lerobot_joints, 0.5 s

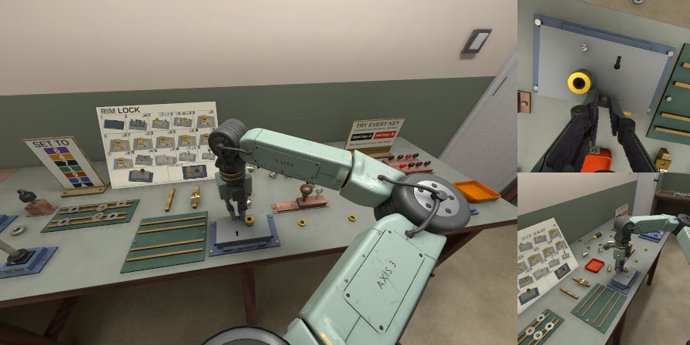R joints 65 102 -74 123 -71 96 49, 609 -9 55, 0 0 -100, -20 98 0, 14. Torso joints 547. Base. Camera 241 -14 490, 78 -13 -61, -16 -99 0
{"j1.pos": 65.4, "j2.pos": 102.5, "j3.pos": -74.4, "j4.pos": 123.1, "j5.pos": -71.1, "j6.pos": 95.5, "j7.pos": 48.5, "grip.pos": 11, "t1.pos": 547.4, "forward.pos": 0.0, "left.pos": 0.0, "turn_left.pos": 0.0}

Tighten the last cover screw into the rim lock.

{"j1.pos": 64.7, "j2.pos": 100.2, "j3.pos": -72.9, "j4.pos": 124.2, "j5.pos": -71.7, "j6.pos": 97.8, "j7.pos": -19.1, "grip.pos": 12, "t1.pos": 546.8, "forward.pos": 0.0, "left.pos": -0.1, "turn_left.pos": 0.0}
